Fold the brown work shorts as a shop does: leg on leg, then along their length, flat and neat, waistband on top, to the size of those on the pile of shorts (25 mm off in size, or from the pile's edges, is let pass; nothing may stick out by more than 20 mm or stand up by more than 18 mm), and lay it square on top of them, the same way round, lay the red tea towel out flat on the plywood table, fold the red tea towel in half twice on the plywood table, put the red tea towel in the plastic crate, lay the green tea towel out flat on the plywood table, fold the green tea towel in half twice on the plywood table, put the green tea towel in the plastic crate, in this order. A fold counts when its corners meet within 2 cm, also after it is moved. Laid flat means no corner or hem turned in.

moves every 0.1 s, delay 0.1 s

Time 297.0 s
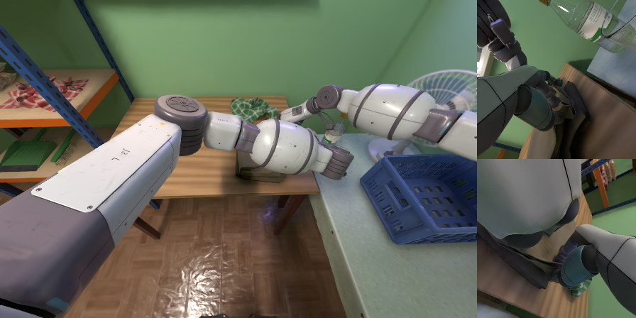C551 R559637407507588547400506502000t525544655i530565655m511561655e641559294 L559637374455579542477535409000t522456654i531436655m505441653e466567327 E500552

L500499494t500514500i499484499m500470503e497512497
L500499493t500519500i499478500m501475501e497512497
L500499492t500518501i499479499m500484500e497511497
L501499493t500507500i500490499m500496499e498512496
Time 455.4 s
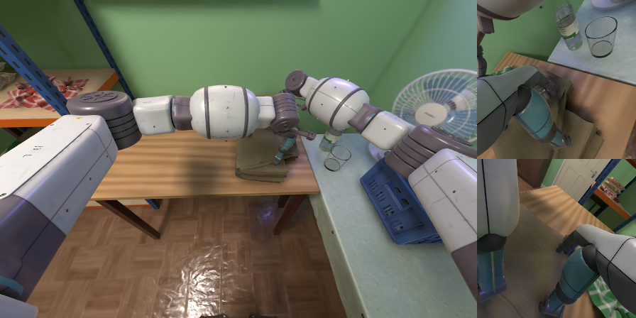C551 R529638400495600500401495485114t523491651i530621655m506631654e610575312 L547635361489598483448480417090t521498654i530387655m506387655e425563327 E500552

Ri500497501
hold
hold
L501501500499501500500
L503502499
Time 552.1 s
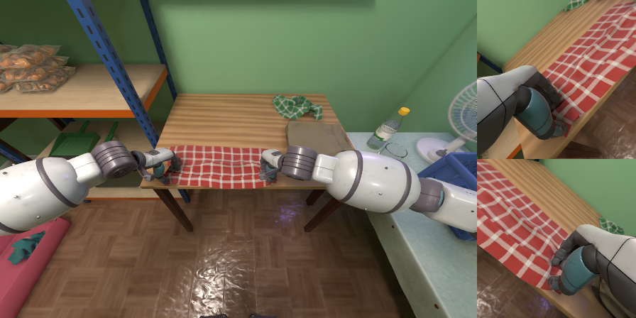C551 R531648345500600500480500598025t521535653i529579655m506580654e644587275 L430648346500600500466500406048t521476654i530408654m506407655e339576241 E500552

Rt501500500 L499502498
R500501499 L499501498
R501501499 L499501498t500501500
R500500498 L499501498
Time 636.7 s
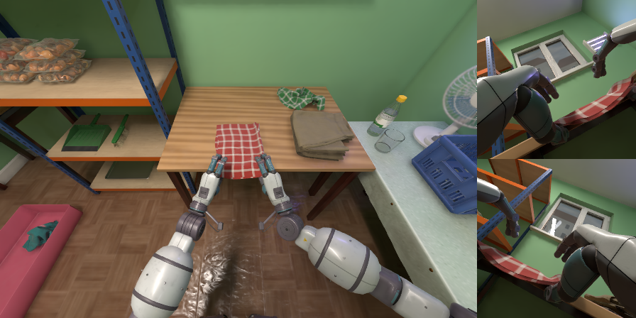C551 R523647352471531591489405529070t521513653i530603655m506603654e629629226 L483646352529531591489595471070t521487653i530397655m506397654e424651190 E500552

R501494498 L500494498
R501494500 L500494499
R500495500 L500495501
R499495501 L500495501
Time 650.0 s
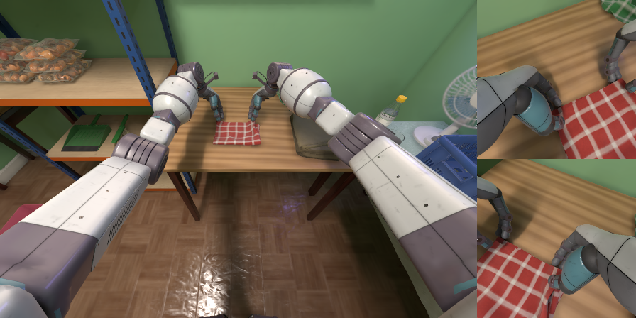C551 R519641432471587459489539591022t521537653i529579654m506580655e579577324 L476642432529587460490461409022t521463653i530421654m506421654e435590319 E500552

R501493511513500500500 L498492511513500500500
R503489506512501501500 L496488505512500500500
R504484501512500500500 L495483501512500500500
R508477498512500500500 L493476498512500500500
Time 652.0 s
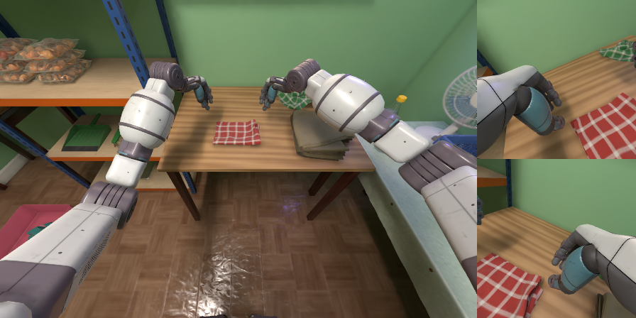C551 R531617425471596507488490599022t521537653i529579654m506580655e619581304 L464618425529595507489510401022t521463653i530421654m506421654e411613296 E500552

R502499494502499496500 L500504500499510505500
R503499491502498495500 L501505500498512506500
R502499489502498495500 L502505500499514507500
R503498489503498495500 L502505500499514507500
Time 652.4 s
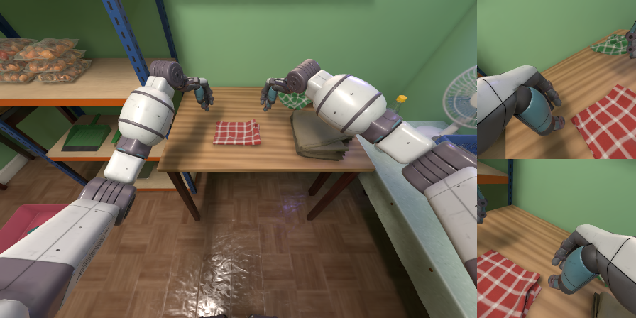C551 R532617423476597508486488598022t521537653i529579654m506580655e621581303 L464619425524597503477508403022t521463653i530421654m506421654e410610299 E500552

R503499489503498494500 L502506499499514508500
R503498488502497494500e509494496 L502505500499514508500
R503498488502497494500e509494496 L503507500499514507500
R502498487502498495500e509495495 L503507500498514507500
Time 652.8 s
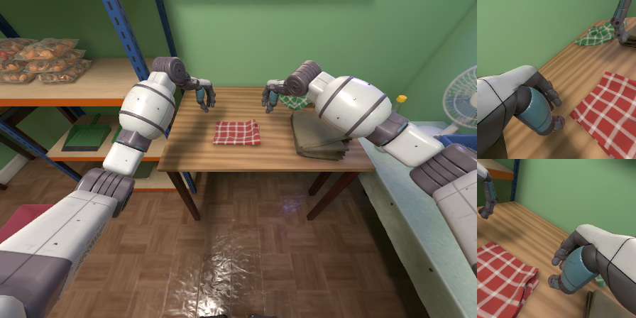C551 R534617418483598511482486597022t521537653i529579654m506580655e624580301 L465622425513599498457503410022t521463653i530421654m506421654e409605303 E500552

R503500487502498495500 L503507500498514507500
R503500487502498495500 L503505500499514507500
R503500486502497494500 L503507500499514507500
R502500485503497495500 L504507500499514507500
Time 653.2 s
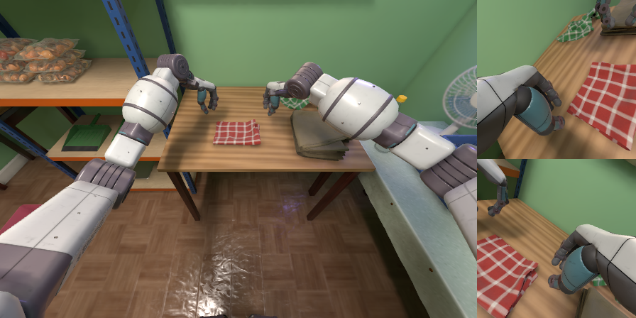C551 R536616413490598514478484596022t521537653i529579654m506580655e628578298 L466624424502600494440497420022t521463653i530421654m506421654e411600307 E500552

R504500486503498497500 L504507500499515506500
R503501485502499499500 L504507499499515504500
R504500485502500500500 L504506501499515503500
R504500485502500500500 L504507501499515502500
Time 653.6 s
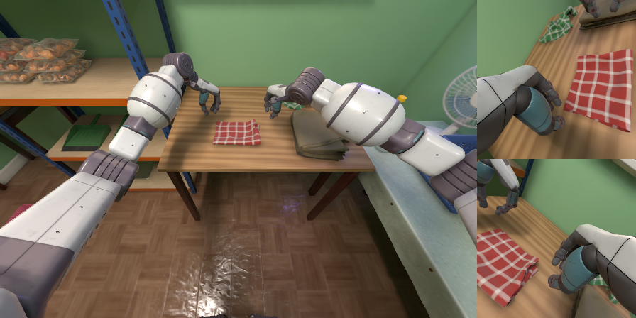C551 R537616407494598518474481595022t521537653i529579654m506580655e631579295 L467627424492600494425490434022t521463653i530421654m506421654e413596310 E500552

R503501484503500501500 L505506501499516502500
R503500484503500501500 L506506501499516502500
R504501483503500501500 L507506501498516503500
R504499483502500501500e512498487 L506507501498515503500
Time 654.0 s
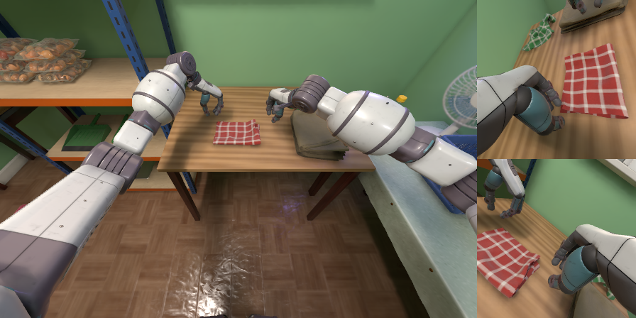C551 R538616401494597522475477594022t521537653i529579654m506580655e636580289 L469630425488599495413487453022t521463653i530421654m506421654e417592314 E500552

R504500482502500501500e512498486 L506508501499515503500
R503500481503500501500e512499485 L505508501499515502500
R504501479 L505509501499516502500
R504500478503500501500 L504510501499516503500
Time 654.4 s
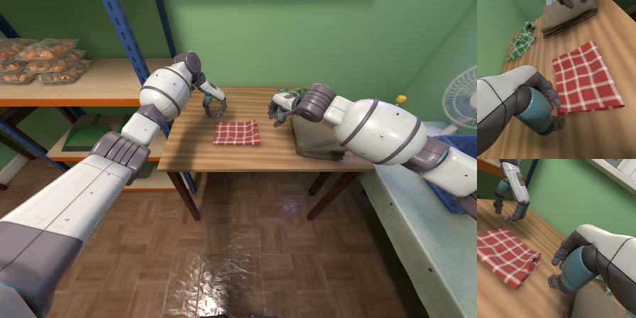C551 R540617394492596526475473593022t521537653i529579654m506580655e641580284 L471634425483599496405483473022t521463653i530421654m506421654e423587318 E500552

R505501476503500501500 L503511501499515503500
R505501474503500501500 L501513502499512502500
R505500472503500501500 L499515502499507501500
R504500472503500501500 L495517502500503501500
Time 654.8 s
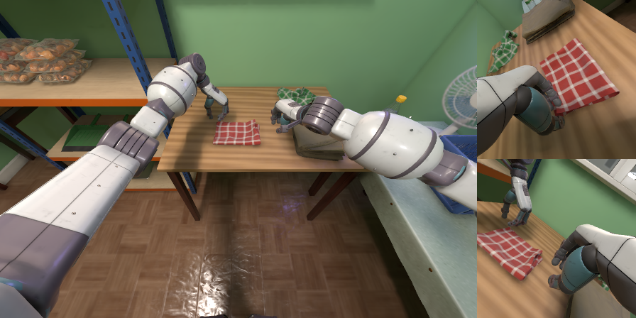C551 R542617385491595530476469592022t521537653i529579654m506580655e646581276 L472638426480598499402480493022t521463653i530421654m506421654e430582322 E500552

R503500476 L494516501
R500500483e508496491 L494513502
R500501491 L496508501
hold
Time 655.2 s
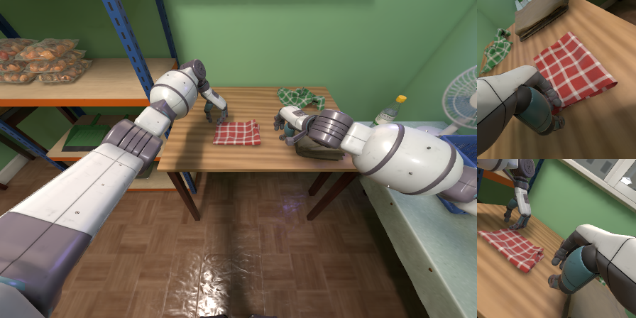C551 R543616375490594533476466591022t521537653i529579654m506580655e651580269 L470644427479598499402479496022t521463653i530421654m506421654e432582323 E500552

hold
L500500500
hold
L500503500
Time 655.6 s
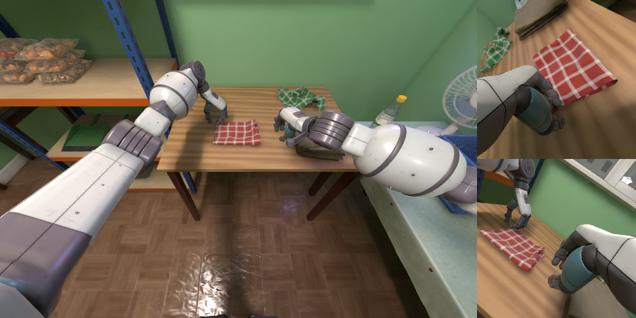C551 R543616374491594533476466591022t521537653i529579654m506580655e651580269 L469645427479598499402479496022t521463653i530421654m506421654e432582322 E500552

L500505500
L500506500
L500504500
L500503500
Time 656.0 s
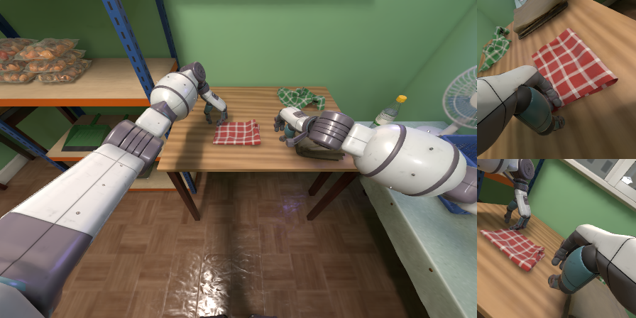C551 R543616374491594533476466591022t521537653i529579654m506580655e651580269 L469647427479598499402479496022t521463653i530421654m506421654e432582322 E500552

L500504500
Li500499501
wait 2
Li499497501
L498504500
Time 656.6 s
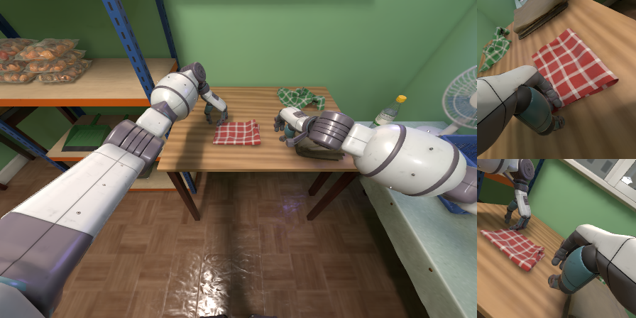C551 R543616374491594533476466591022t521537653i529579654m506580655e651580269 L470647427479598499402479496021t521463653i529423654m506421654e433582323 E500552

Li500496501
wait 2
L499500501t500504500i500492501m500496500
L499494500t500507500i500487501m500492500
L500488500t500510500i500483500m500490500
L501483500500500500500t500511500i500482499m500489500
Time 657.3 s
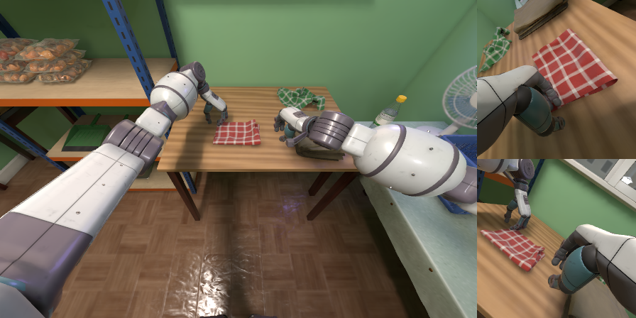C551 R543616374491594533476466591022t521537653i529579654m506580655e651580269 L469646427479598499402479496030t521467653i530416655m506417654e432582322 E500552

L503483498500499498500t500511500i500490499m500489500
L506484496500499497500t500511500i500494500m500489500
L510488493500499497500t500511500i500496500m500489500
L514489491500499496500t500511500i500493500m500490500
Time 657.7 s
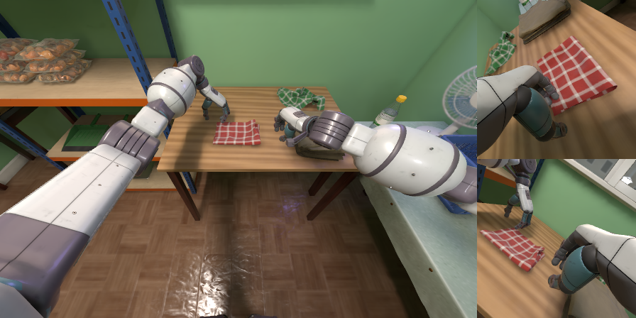C551 R543616374491594533476466591022t521537653i529579654m506580655e651580269 L471639426481598499402481495059t521480653i530400654m505403654e430583322 E500552

R500500500 L517491489500499496500t500511500i500491500m500489500
L518491488500499496500t500511500i500490500m500489500
L519493488500499496500t500511500i500489500m500489500
L518496489499498496500t500508500
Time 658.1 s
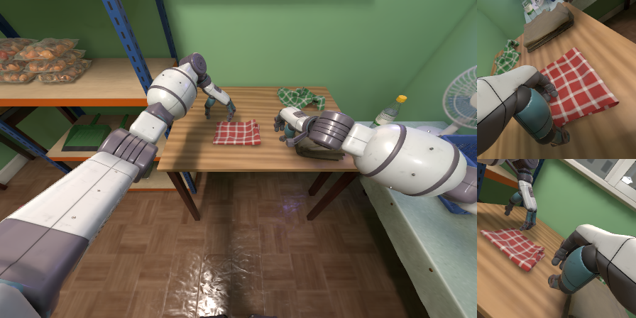C551 R543616374491594533476466591022t521537653i529579654m506580655e651580269 L477635422486599500401486494085t521494653i530389655m505389654e427587319 E500552

L517497491500499496500
L517499491500499497500
L517499491500499497500
L518499491500500497500
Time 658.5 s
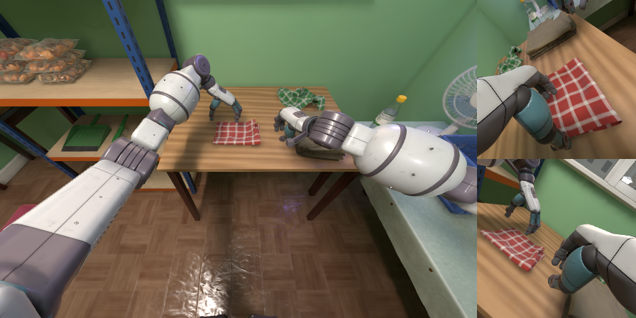C551 R543616374491594533476466591022t521537653i529579654m506580655e651580269 L485633418491600500401491492100t521502653i530382654m505382654e427592317 E500552

L518499491500500497500
L518499491500500497500
L516499491500499497500
L515500492500499497500
